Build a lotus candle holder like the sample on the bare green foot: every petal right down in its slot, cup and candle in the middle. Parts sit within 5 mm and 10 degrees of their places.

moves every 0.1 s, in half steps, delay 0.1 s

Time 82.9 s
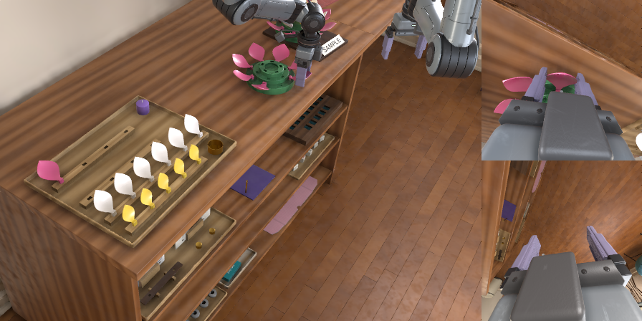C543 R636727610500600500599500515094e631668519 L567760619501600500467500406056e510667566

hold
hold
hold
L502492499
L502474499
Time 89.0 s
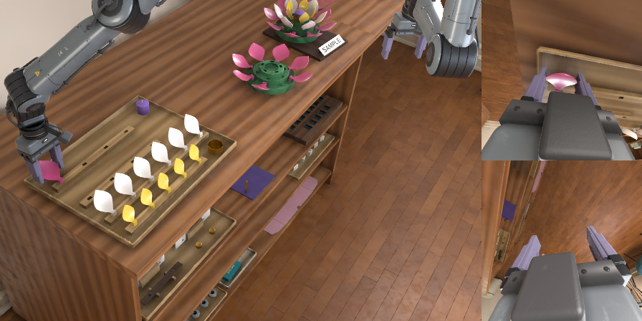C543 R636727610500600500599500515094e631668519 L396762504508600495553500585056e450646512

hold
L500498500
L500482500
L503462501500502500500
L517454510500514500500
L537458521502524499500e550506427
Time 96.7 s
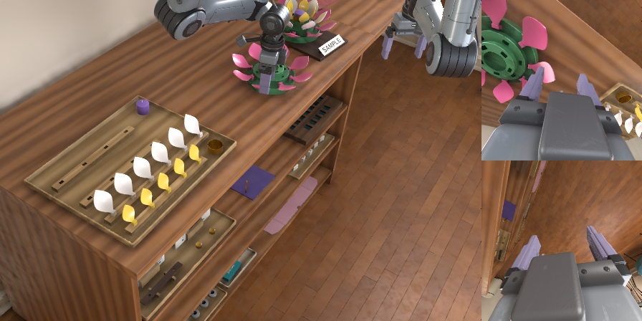C543 R636727610500600500599500515094e631668519 L533747590498600500494500400067e476667540

L437498457500408504500
L438500456499410503500
L439500458499410503500
L439500458499410503500
L441500457498408501500
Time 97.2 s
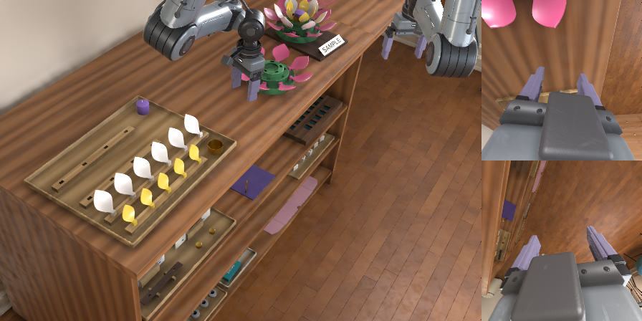C543 R636727610500600500599500515094e631668519 L516747578497600497573500432067e474664516

L440500456498408501500
L441500457496410502500
L441500457496410502500
L443502457498410501500
L441502457498410501500
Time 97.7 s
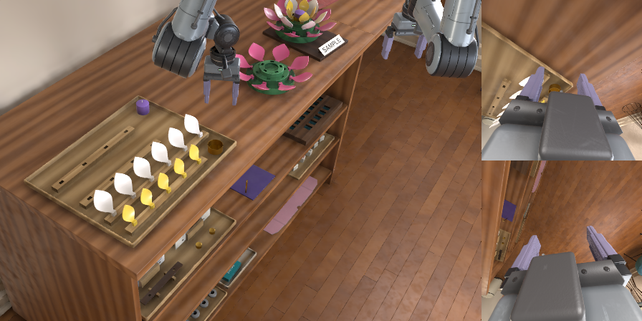C543 R636727610500600500599500515094e631668519 L500747566501600493599499513067e483660495

L442500459498410501500e552492452
L444500460497414499500e554494462
L450500464497424499500e550496475
L460502471498436501500e541498483
L473506481500456500500
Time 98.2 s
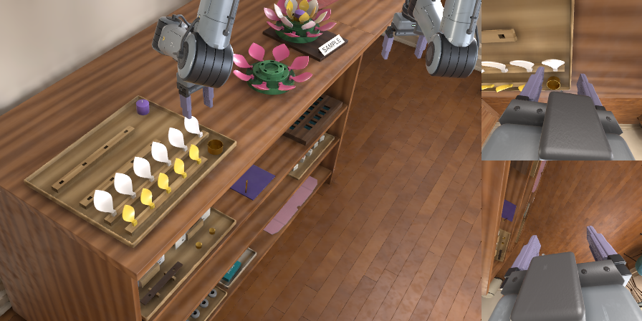C543 R636727610500600500599500515094e631668519 L485747555507600495562500578067e496659486

R500500500 L485508489500476500500
L492506497500490500500
hold
L500500500
hold
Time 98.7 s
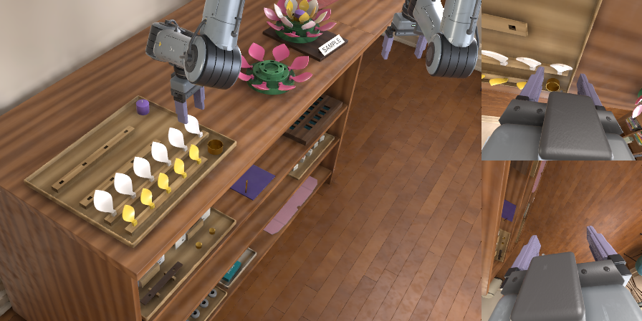C543 R636727610500600500599500515094e631668519 L483749554508600496553500585067e498659485

L500502500498500501494
L500514500
L502528499
L503540497
L502546499
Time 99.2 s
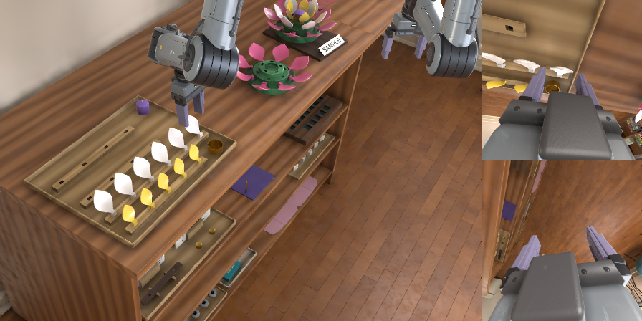C543 R636727609500600500599500515094e631668519 L484754553508600495553501585061e497659485

L501536502
L500522500
L499510498
hold
L500500500
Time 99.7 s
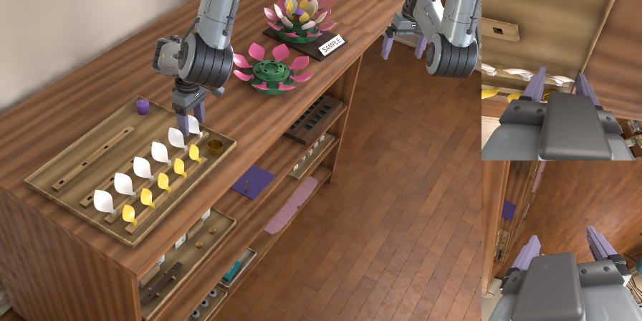C543 R636727610500600500599500515094e631668519 L484760553508600495553500585061e495659486

hold
L500500500500500500480
hold
hold
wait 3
L500498500
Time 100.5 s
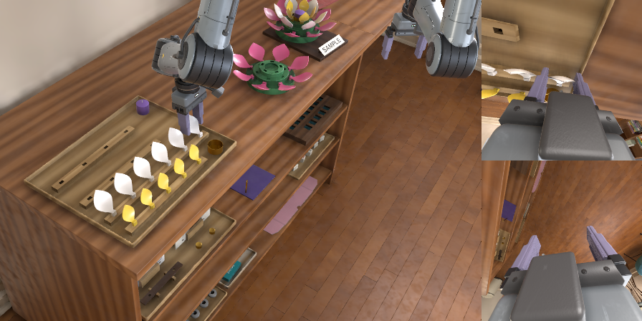C543 R636727610500600500599500515094e631668519 L484760553508600495553500585050e495659486

L500484500
L502466506
L513448525501502502500
L525440550
L539452577502504504500
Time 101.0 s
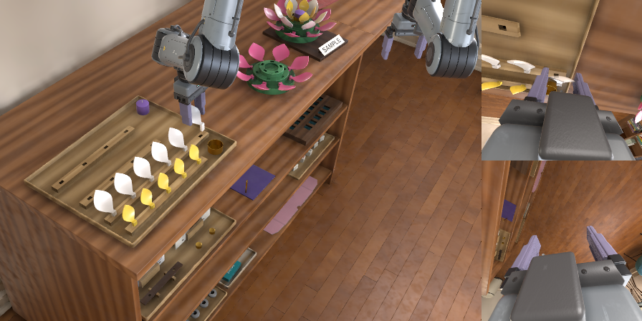C543 R636727609500600500599500515094e631668519 L486749559507600495554500584050e500661488

L549468597502506504500
L554480603502506504500
L555488605503506503500
L555492605503506503500
L554494603504506505500
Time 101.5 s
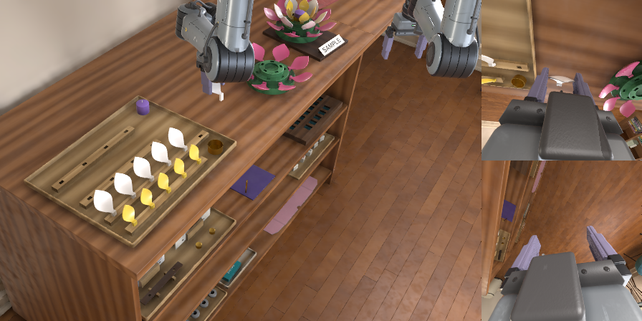C543 R636727609500600500599500515094e631668519 L500744586503600497558500581050e506671509

L555496605504506505500e474516582
L553498601503506503500e475512591
L552500604503506503500e483508594
L554500603503506503500e487502594
L554498603505506502500e491496597
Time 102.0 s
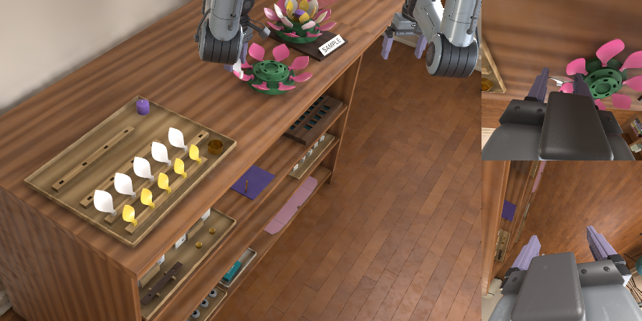C543 R636727610500600500599500515094e631668519 L515744615499600500563501578050e501674534

L552498600505506502500
L546500589503506503500
L541504578503504503500
L531512559503504501500
L521520541503504501500
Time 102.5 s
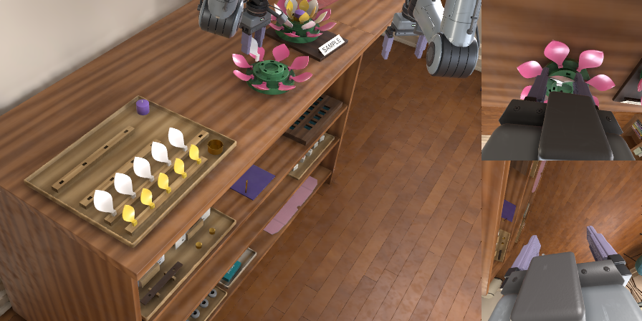C543 R636727610500600500599500515094e631668519 L526745638496600503566501575050e501670558

L513522521
L504520505
L499512498
hold
hold
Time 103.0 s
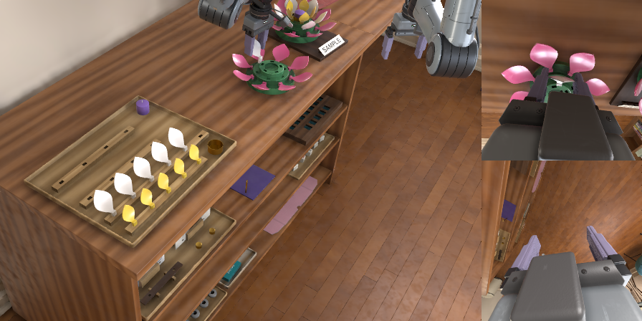C543 R636727610500600500599500515094e631668519 L528749641496600504567500574050e500668562

hold
L501504497
L501508497
L502508499
L500506500
L500508500498498496500
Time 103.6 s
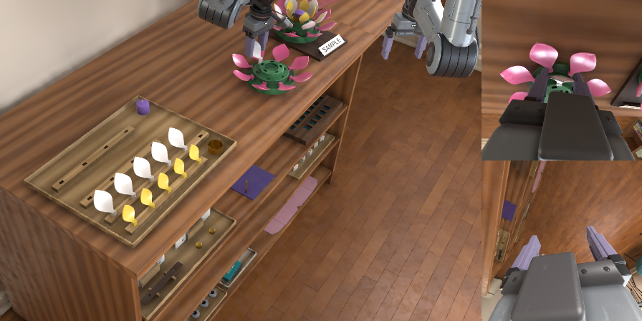C543 R636727610500600500599500515094e631668519 L528751641496600504567500574050e500668562

L500512500496498495500
L500512500496500495500
L501512502496502495500
L500510500
L500506500
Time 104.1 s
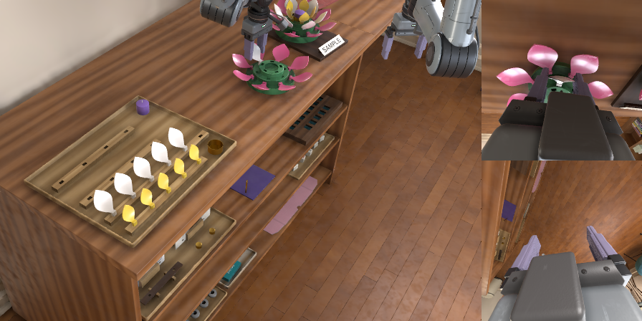C543 R636727610500600500599500515094e631668519 L528754641500600500567500574050e502667564

L500504500
hold
hold
L500500500500500500511
hold
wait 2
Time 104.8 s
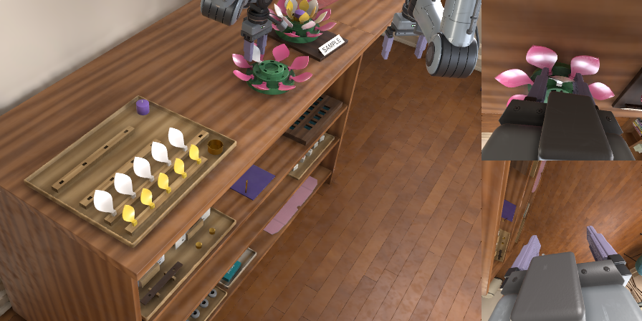C543 R636727610500600500599500515094e631668519 L528754641500600500567500574050e502667564

hold
hold
L500490500
L500472500
L495452487500498500500
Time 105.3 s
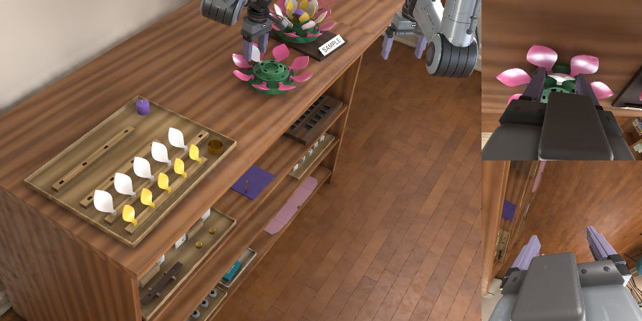C543 R636727610500600500599500515094e631668519 L528752641500600500567500574061e502668563

L484432466
L466442434497498499500
L448472407497494499500e517524404
L439500391497494499500e505518398
L438512387497494499500e500510396
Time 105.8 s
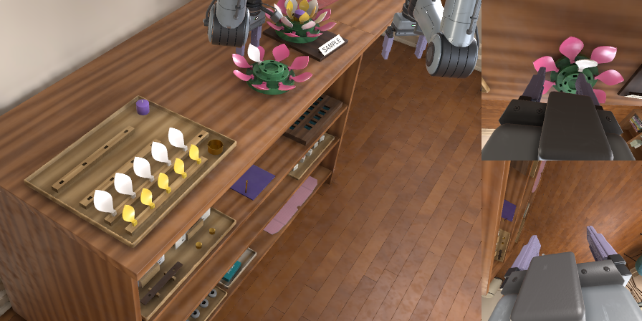C543 R636727610500600500599500515094e631669519 L518741622501600500564499577061e506674540

L441518388497494497500e497500399
L441520388497496497500e492494402
L441520390497496499500
L441518390497494499500
L441514390497494497500
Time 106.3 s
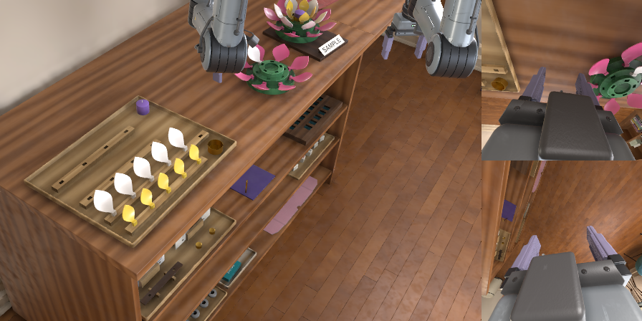C543 R636727610500600500599500515094e631668519 L502745591503600498560500580061e502672513

L441508390497494497500
L439504391497494499500e475464415
L439502391497494499500
L439502391499494498500
L443502389498494496500
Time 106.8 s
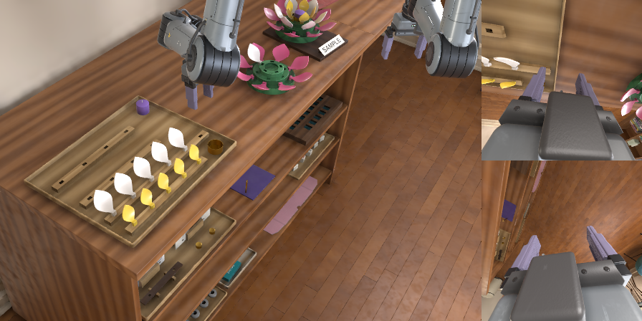C543 R636727610500600500599500515094e631668519 L485747560506600496556500583061e497661489

L447504399
L452504416499496498500
L464506435
L478508457497498499500
L489508479
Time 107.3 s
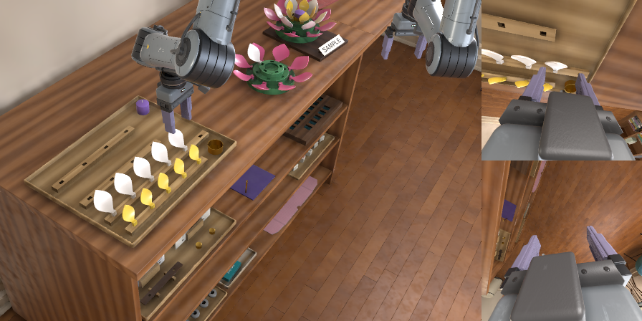C543 R636727609500600500599500515094e631668519 L474748539508600495553500585061e494651476

hold
hold
hold
L500514500
L499530498
L501542497501498502500
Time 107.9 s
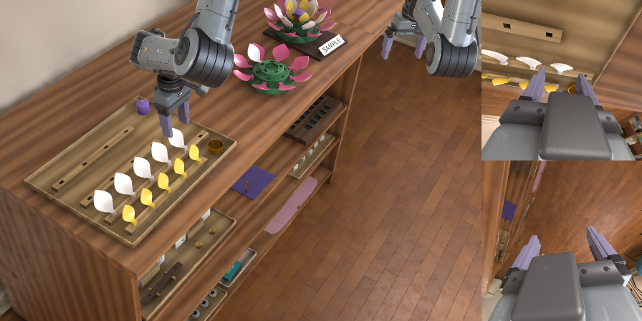C543 R636727610500600500599500515094e631668519 L474751538508600495553500585061e494651476

L500546500
L500538500500500500500
L500522500
L500510500
hold
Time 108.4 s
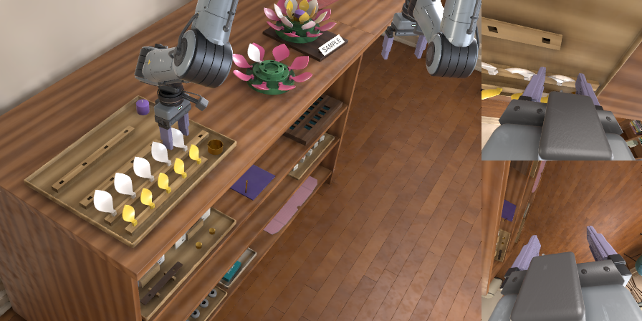C543 R636727610500600500599500515094e631668519 L474760538508600495552500585061e494653478

hold
hold
L500500500500500500480
hold
hold
hold
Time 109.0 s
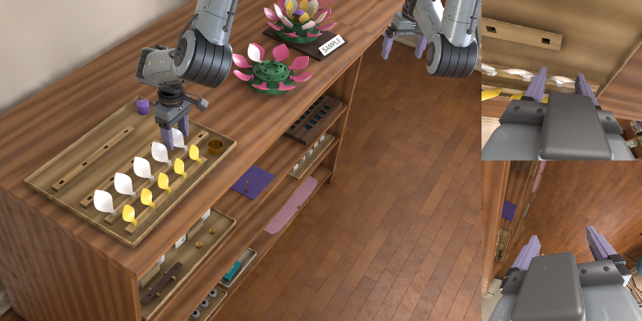C543 R636727610500600500599500515094e631668519 L474760538507600495552500585050e494653478

hold
hold
L500496500
L500482500
L503464503
L519450525500508500500
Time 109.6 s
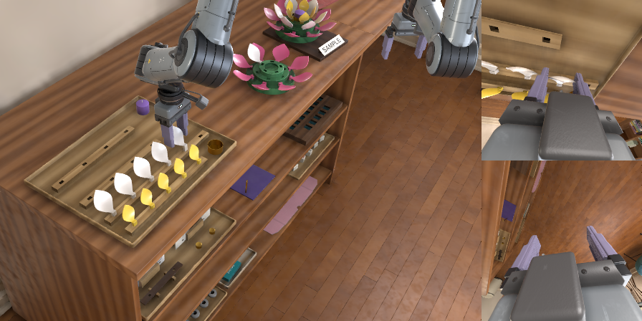C543 R636727610500600500599500515094e631668519 L474756539507600495552500585050e494652477

L538444554501518502500
L553454580501526502500
L560470592501530502500
L565482599503532503500
L567488600503532503500
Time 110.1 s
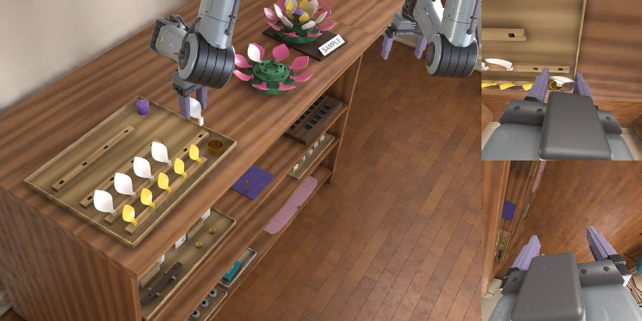C543 R636727610500600500599500515094e631668519 L488745560504600496571501570050e495660487

L567492600503532501500
L567494600503534501500
L567496600504534500500
L567498600504532500500
L567498600503532501500
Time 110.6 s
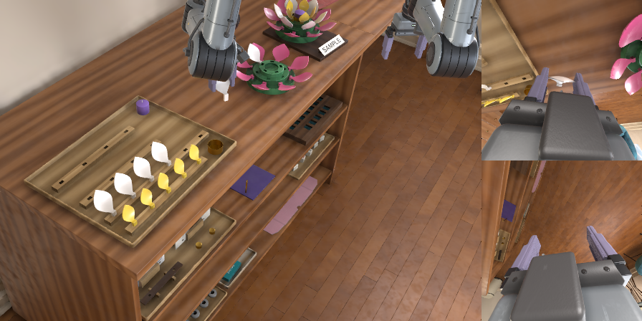C543 R636727609500600500599500515094e631668519 L506744587501600498590500544050e498670510

L567498600503532503500
L567500600505532502500
L567500600504532500500e491504608
L567498600504532498500e497498614
L567498600504532498500e503490611
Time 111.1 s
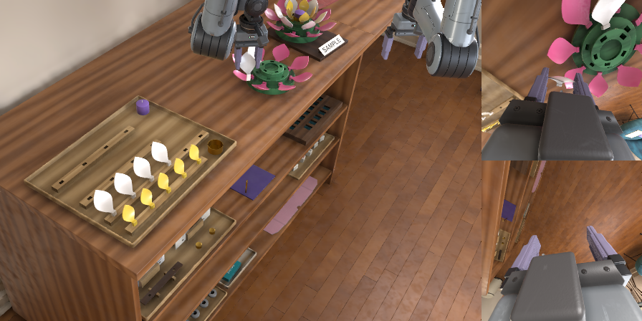C543 R636727610500600500599500515094e631668519 L525744615499600501599500515050e497673540

L567498600504532498500e510482608
L567498598506532498500
L561500589506528500500
L553504575504524500500
L544512558502520499500
